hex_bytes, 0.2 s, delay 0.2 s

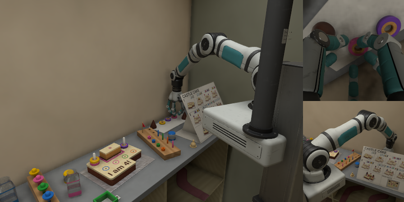R 159 531 1366, -1 100 0, -68 -1 73, 46, tips 0 -26 147, 21 -7 147, 16 22 146, -24 33 147, -37 -12 147. Camera 1441, 0 31 95, 100 1 0

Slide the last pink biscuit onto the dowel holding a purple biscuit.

801800800800800800AD38008008008008008008338487FF80080080084681B7F2
